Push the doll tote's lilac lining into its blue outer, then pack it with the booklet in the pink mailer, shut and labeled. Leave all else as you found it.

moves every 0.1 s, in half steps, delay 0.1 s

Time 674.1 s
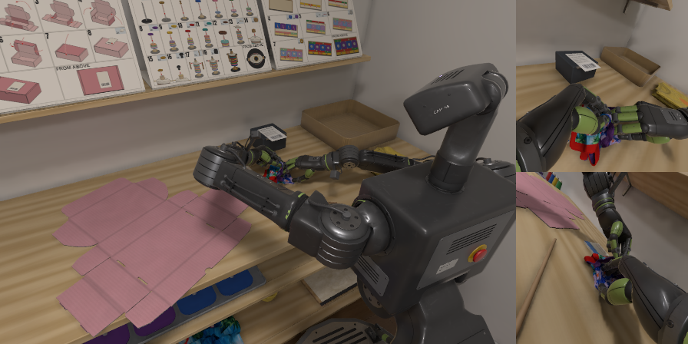C535 R538680492465593513413462533031t513551619i521599626m504596627r488606622l479538555e652652471 L523666500582557502503500400000t516459623i524448626m506451623r491463559l479462554e478608407

Ri500507498
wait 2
L503496497
L505492496
L507488496
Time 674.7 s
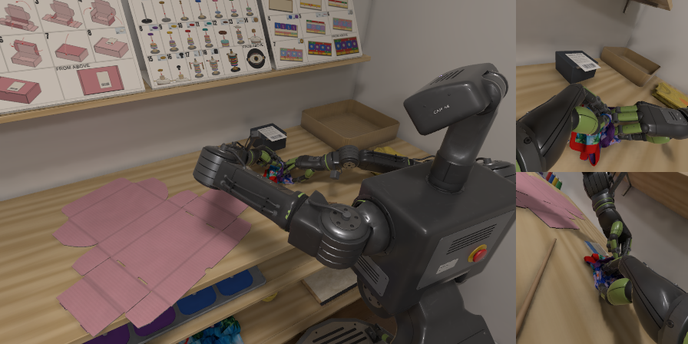C535 R538680492465593513413462533032t513551619i521601626m504596627r488606622l479538555e652652471 L523666500582557502503500400000t516459623i524448626m506451623r491463559l479462554e478607407

L507486496
L512484495
L513484494
L518484493
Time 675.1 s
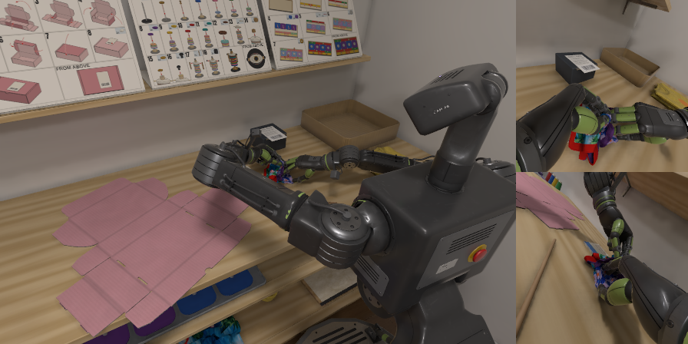C535 R538679492464592514414462533036t513549620i521602625m504599626r488607621l479538555e652653471 L523664499582558502503500400000t516459623i524448626m506451623r491463559l479462554e477606406

L519486492
L522486492
Rt499485504 L526486491
Rt500488504 L528488490
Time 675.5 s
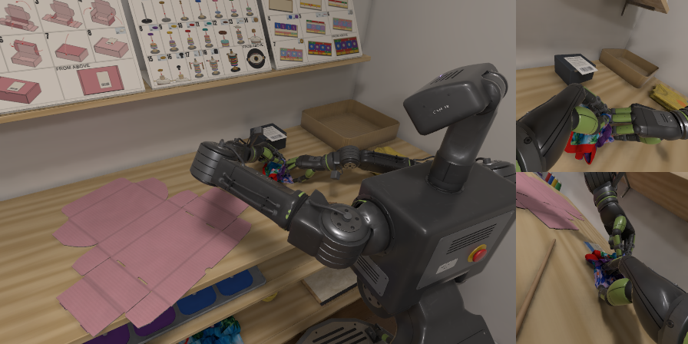C535 R538679492463592514414461533038t513548620i521603625m504600627r488607621l479538555e652653470 L524661498581558503503500400000t516458623i524448626m506451623r491463559l479462554e477603405

L531488490
Rt499487504 L534490490
Rt499490503 L535490489
Rt499487504 L531494490
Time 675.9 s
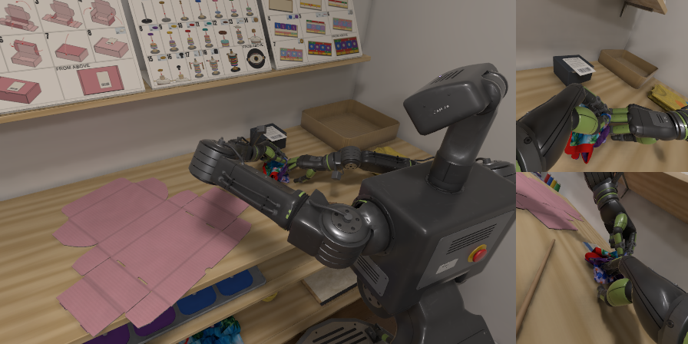C535 R539679492462592515415460533042t514546621i521605624m503601627r488607621l479538555e653653470 L527659497581558504504501400000t515458623i524448626m505451623r491463559l479462554e476602404

Rt498483505 L525498495
Rt498478505
Rt497476505 L514502498
Rt497475505
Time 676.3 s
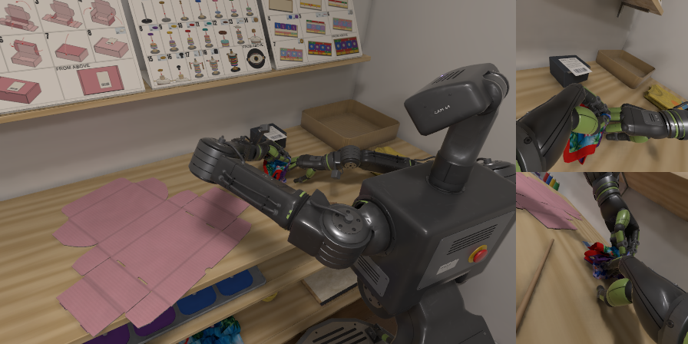C535 R539679492463592514415461534043t515545620i521605624m502601627r488607621l479538555e652653470 L529658497581558503503500400000t515459623i524448626m505452622r491463559l479462554e476601404

Rt497473506
Rt498472506
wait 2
Rt499473506
hold
Rt500473506
hold
Rt501473506
hold
Rt501472505
Rt502471505
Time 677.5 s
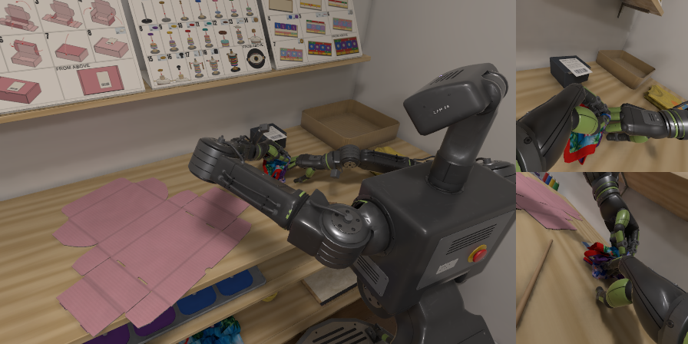C535 R538678493463592514415461534046t516542621i521605624m502600627r488607621l479538555e652653471 L529658497581558503504501400000t515459623i524448626m505452622r491463559l479462554e476600404

hold
Rt502473505
Rt502476505
Rt502478505
Rt502481506
Rt503484505
Rt503486505
Rt503485505
Rt503486505
Rt503485506
Rt503484506
Rt502481506
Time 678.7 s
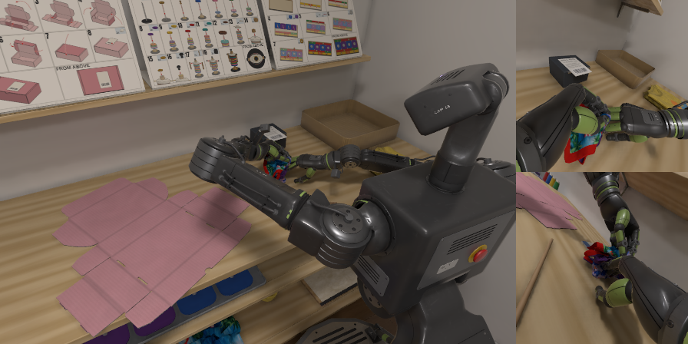C535 R539679493464592514414461534044t517544621i521605624m502601627r488607621l479538555e652652471 L529658497582558503503500400000t515459623i524448626m505452622r491463559l479462554e477601404

Rt501476505
R492510491t501473505
R494510492t501475505 L510504497
R495506491t501475505 L507504499
R496504493e494490505 L504502499
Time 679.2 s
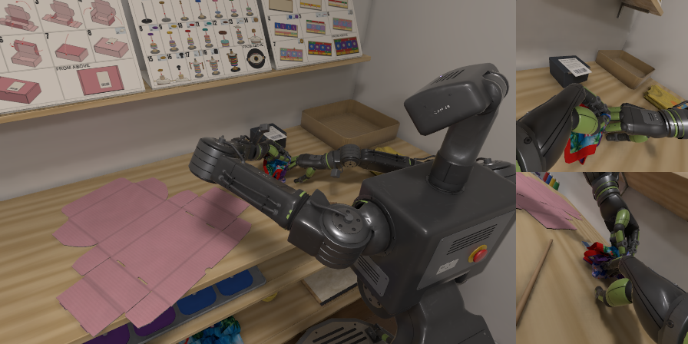C535 R538678493464592513414461534045t517542622i521605624m502600627r488607621l479538555e652652471 L529658497582558503503500400000t516459623i524448626m505452622r491463559l479462554e477600404

R498502491t501476504e495488507 L502502499
R499502493 L500502500
R501502492 L500502500
R502502493t501482504 L500502500
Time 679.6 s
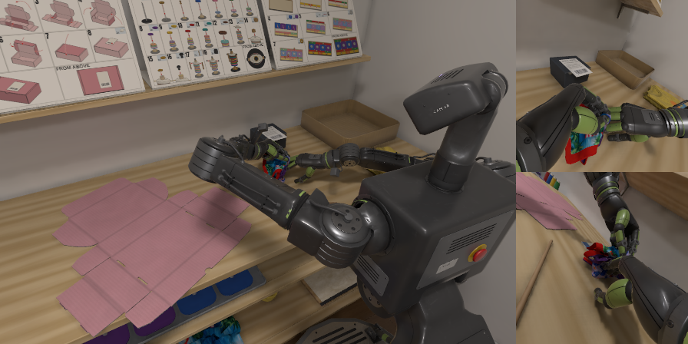C535 R538678493464593513414462534050t517538622i521606624m502601627r488607621l479538555e652651472 L528657497582557502503500400000t516459623i524448626m506452623r491463559l479462554e477600404

Rt501486504
R500504494t501490504
Rt502493503
Rt502495503
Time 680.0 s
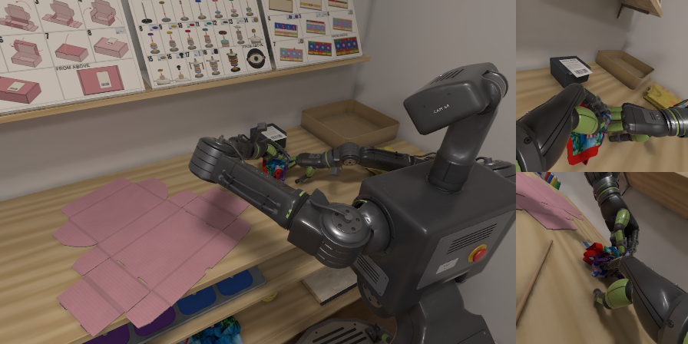C535 R538677493465593513414463534051t518537623i521606624m503602627r488607621l479538555e652650472 L528657497582557502502500400000t516459623i524448626m506452623r491463559l479462554e477600404

Rt502496502
R498504494t501496501
Lr500502507l502501506
Rt500495500 Lr499500509l502500508
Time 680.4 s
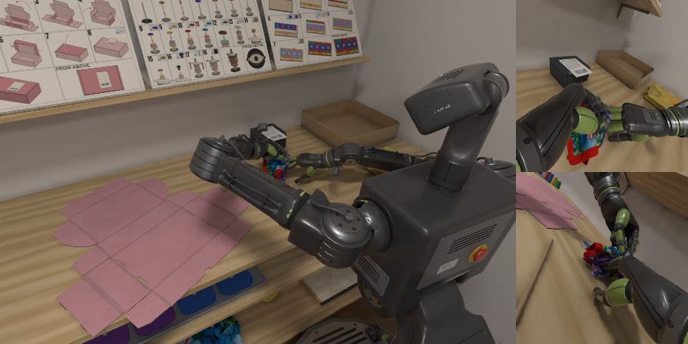C535 R539678493466593513413463534049t519540623i521606624m503603626r488607621l479538555e652650472 L528657497582557502502500400000t516459623i524448626m506452623r491463559l480462555e477601404

Rt499495500 Lr499500510l502499508
Rt499495500 Lr499498510l501498508
Rt499497500 Lr500498510l501498509
Rt499499500 Lr500498509l501497509
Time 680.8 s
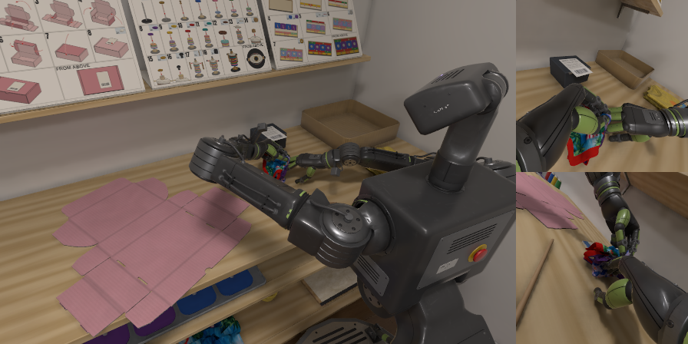C535 R539678492466593513413463534050t518539622i521606624m503604626r488607621l479538555e652650472 L528657497582557502502500400000t516459623i524448626m506452623r490462575l480461568e477601404

Lr500499507l501497508
Lr500500506l501498506
Lr500501505l501499505
Lr500501505l501500505
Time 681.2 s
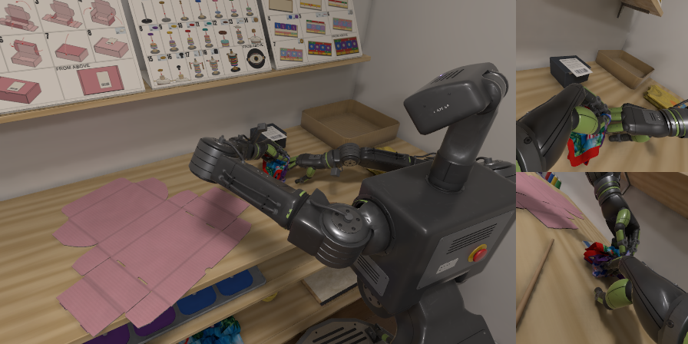C535 R539678492465593513413463534050t518540621i521606624m503604626r488607621l479538555e652650472 L528658497582557502502500400000t516459623i524448626m506452623r490461584l481459576e477601404

Rt500499500 Lr500501505l501500505
Lr500501505l501500505
Lr500500505l501499505
Lr500500505l501499505
Lr500500505l501499505
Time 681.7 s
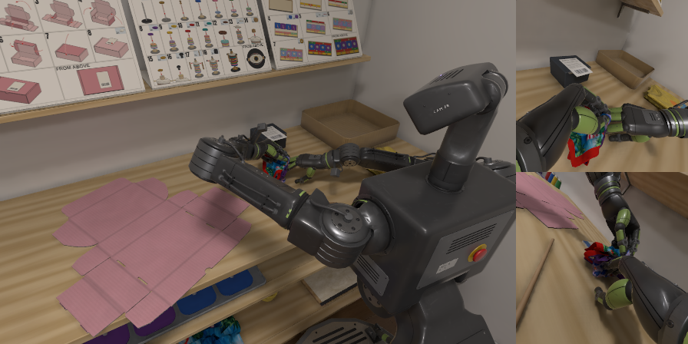C535 R539678492465593513413463534049t518540621i521606624m503604626r488607621l479538555e652650472 L528658497582557502502500400000t516459623i524448626m506452623r490462594l481459584e477601404

Lr500500505l500498505
Lr500499505l500498505
Lr500499505l500497505
Rt500499500 Lr500499505l500497505
Lr499498505l501497505
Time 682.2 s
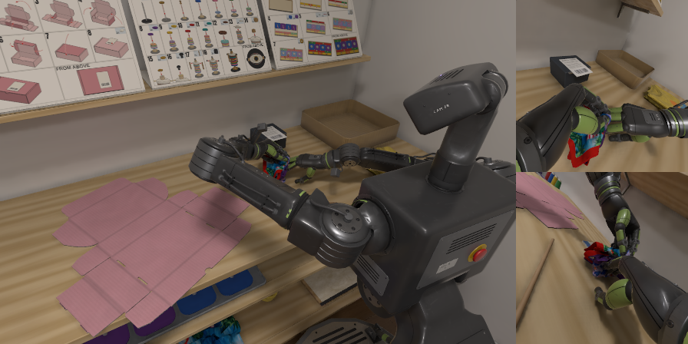C535 R539678492465593513413463534049t518540621i521606624m503604626r488607621l479538555e652650472 L528658497582557502502500400000t516459623i524448626m506452623r490460602l479458592e477601404

Lr499498505l503497504
Lr499498505l506495504
Lr499498505l508494505
Lr500498505l507494504
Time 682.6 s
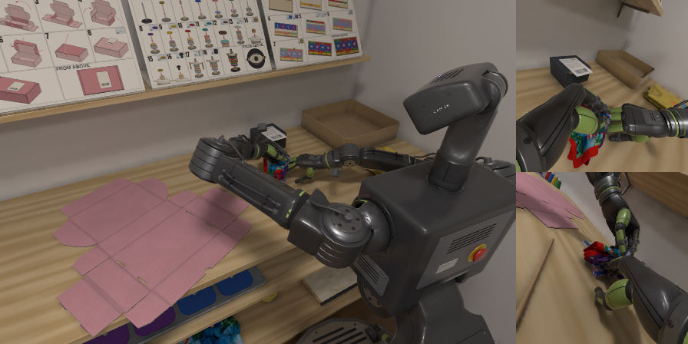C535 R539679492465593513413463534049t518541620i521606624m503604626r488607621l479538555e652650472 L528658497582557502502500400000t516459623i524448626m506452623r489457609l475456597e477601404

Lr500498504l505494504
Ll505494504
Ll503495504
Ll502495503
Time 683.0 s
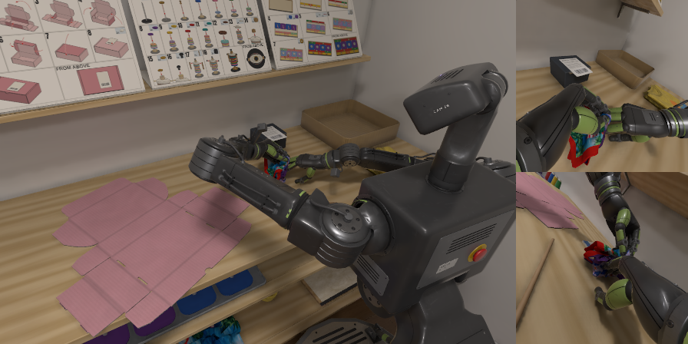C535 R539679492465593513413463534049t518541620i521606624m503604626r488607621l479538555e652650472 L528658497582557502502500400000t516459623i524448626m506452623r488454615l478451603e477601404

Lr500501500l502494503
Ll502493503
Ll502493503
Ll501493503
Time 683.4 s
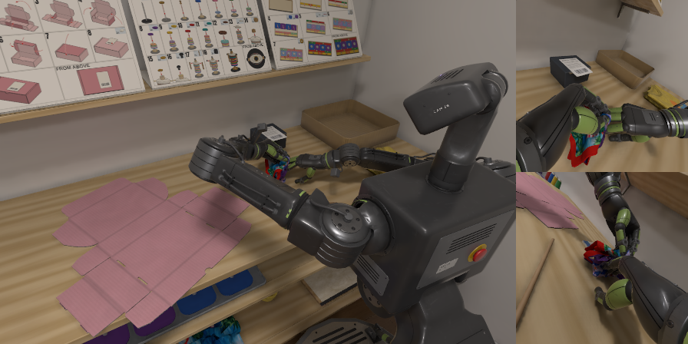C535 R539679492465593513413463534049t518541620i521606624m503604626r488607621l479538555e652650472 L528658497582557502502500400000t516459623i524448626m506452623r488452616l477448606e477601404

hold
hold
Ll502496501
hold
Ll501497501
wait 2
Ll501498501
hold
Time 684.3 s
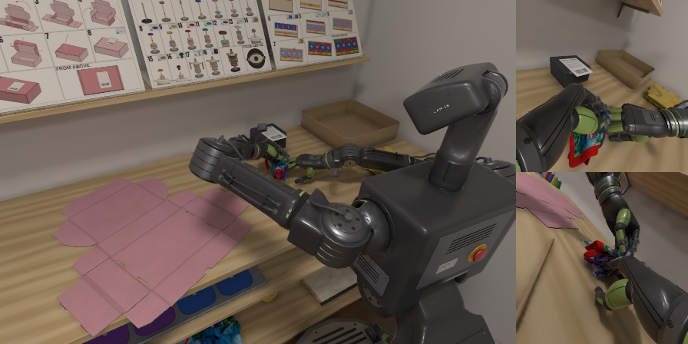C535 R539679492465593513413463534049t518541620i521606624m503604626r488607621l479538555e652650472 L528658497582557502502500400000t516459623i524448626m506452623r488453615l475444609e477601404

hold
Ll500499500
hold
hold
hold
Ll501500500
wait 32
Rt509498500 L503498500
Rt513498500
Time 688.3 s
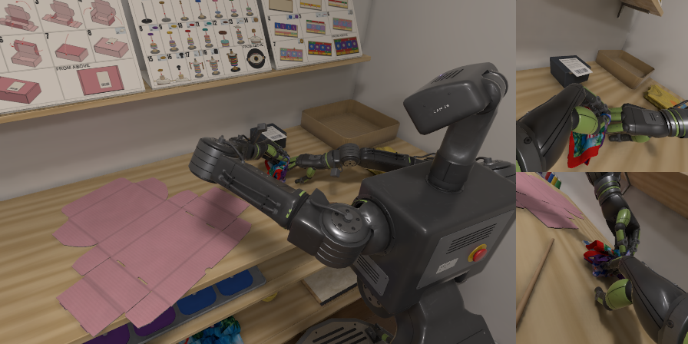C535 R539679492465593513413463534049t518541620i521606624m503604626r488607621l479538555e652650472 L528658497582557502502500400000t516459623i524448626m506452623r488454615l474443609e477601404

Rt512498500
Rt511498499
Rt511499499
Rt510499499
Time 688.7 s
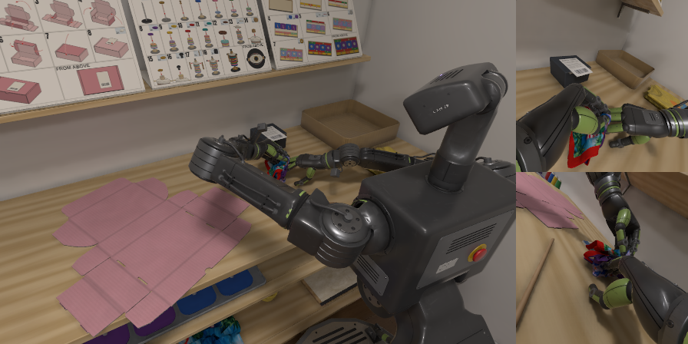C535 R539679492465593513413463534051t536539619i521606624m503604626r488607621l479538555e652651472 L528658497582557502502500400000t516459623i524448626m506452623r488454615l474443609e477601404

Rt510499498
Rt510500498
Rt510500497
Rt510500497
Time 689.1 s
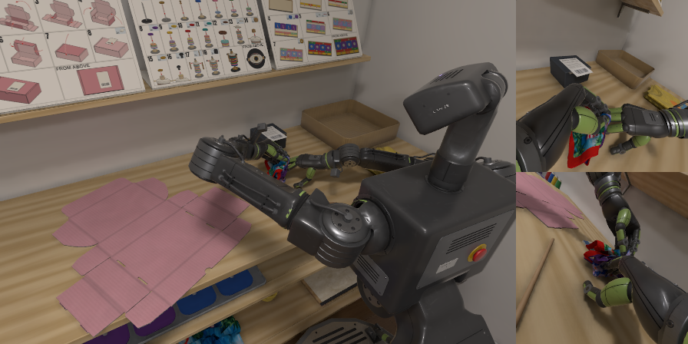C535 R539679492465593513413463534052t548538617i521606624m503605626r488607621l479538555e652651472 L528658497582557502502500400000t516459623i524448626m506452623r488454615l474443609e477601404

Rt509501496
Rt509501496
Rt509501496
Rt509501496
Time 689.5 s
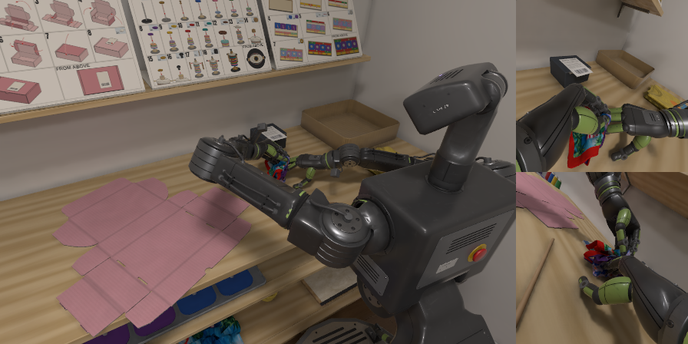C535 R539679492465593513413463534051t560539612i521606624m503605626r488607621l479538555e652651472 L528658497582557502502500400000t516459623i524448626m506452623r488454615l474443609e477601404

R499494496t510502494
R502494493502498499500t513503491 L503500500
R508494491500498497500t514504489l500500499 L503502500
R511494488499498496500t514505488 L503504500
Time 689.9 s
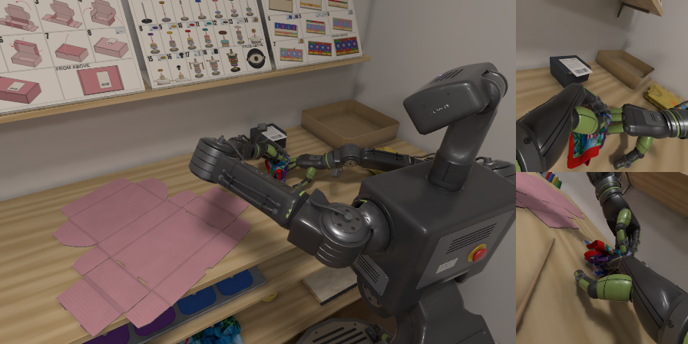C535 R539679492466593513413464533048t574542604i521606624m503605626r488607621l479538555e652651472 L528658497582557502502500400000t516459623i524448626m506451623r488454615l474443609e477601404

R514492488t512505487l501500500 L503504500
R517494489499500496500 L503504500
R519496489499500496500 L503504500
R519496489499500496500 L503506500
